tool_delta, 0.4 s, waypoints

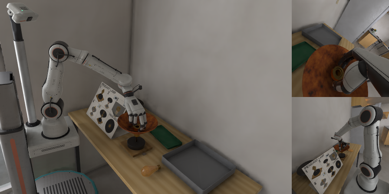R -1 734 1148, 0 100 1, 58 0 -82, 66, tips 21 23 177, 34 111 178, 9 110 178, -14 57 94, -31 55 84. Camera 905, 3 42 91, 100 -8 0

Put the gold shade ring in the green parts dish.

R500500501500499520500t500500500m500500500r500500500l500500500
